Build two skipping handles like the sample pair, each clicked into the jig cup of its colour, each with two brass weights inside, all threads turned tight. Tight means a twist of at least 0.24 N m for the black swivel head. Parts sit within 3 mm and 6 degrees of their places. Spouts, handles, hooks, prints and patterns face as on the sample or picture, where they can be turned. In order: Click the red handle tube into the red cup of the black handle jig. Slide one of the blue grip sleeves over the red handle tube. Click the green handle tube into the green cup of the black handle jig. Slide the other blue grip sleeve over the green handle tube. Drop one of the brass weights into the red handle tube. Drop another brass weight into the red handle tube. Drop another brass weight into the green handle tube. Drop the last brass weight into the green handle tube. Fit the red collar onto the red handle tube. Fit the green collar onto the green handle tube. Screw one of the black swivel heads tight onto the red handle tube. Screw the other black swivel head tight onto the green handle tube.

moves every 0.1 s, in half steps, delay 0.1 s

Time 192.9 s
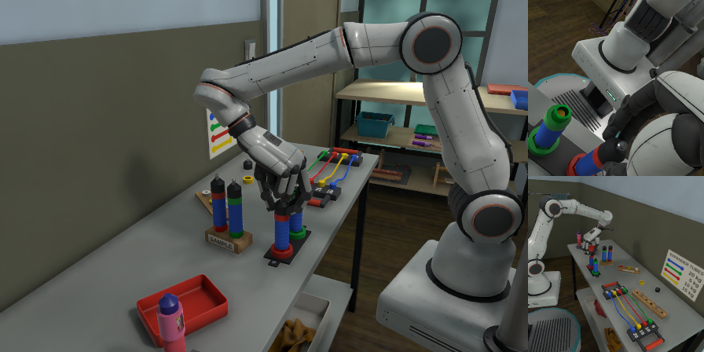C524 R510608451501600502592500461024t514545676i534588677m509591678r486561580l469559572e574518436

hold
Rt516526492
Rt511517496i498493498m499490497
R503494499t502504499i499498499m500498499
Rt499499500i500501500m500501500
Rt499499500i500501500m500501500
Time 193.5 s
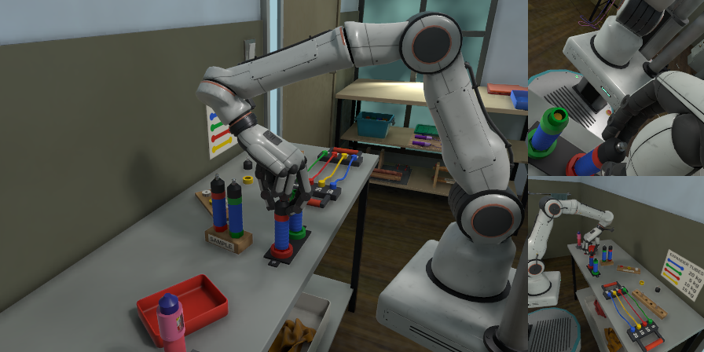C524 R510607451500600501591500459027t515543676i534589677m510593678r486561580l469559572e574518436

Rt500499500i500502500m500501500
Rt500498500i500502500m500502500
R503498499500494500500t502493500i500507500m500506500r500499502l500499502
R503498499500470500500t504491500i499510500m500507500r500500505l501496504
R501498498500444500500t505493500i499507500m499504500r500498505l501497507
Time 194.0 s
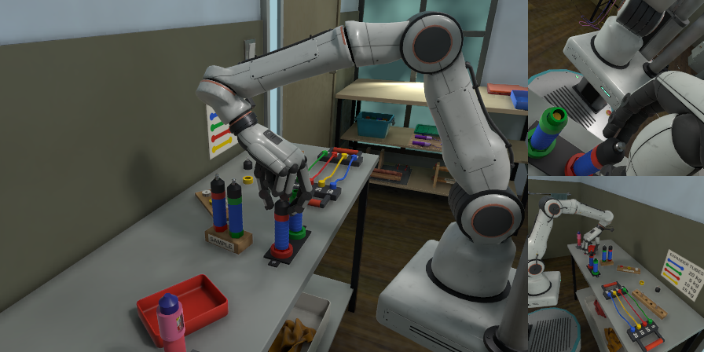C524 R509607451500600500595500468041t517536676i534597678m510599678r486560582l469557574e574517435

R503498499500418500500r500496506l501499504
R503498499502398501500r500497506l501500503
R503496499503392499500t501500500r500498505l501500502
R503494499503390499500l500500502
R504494500503392499500r500500503l500500502
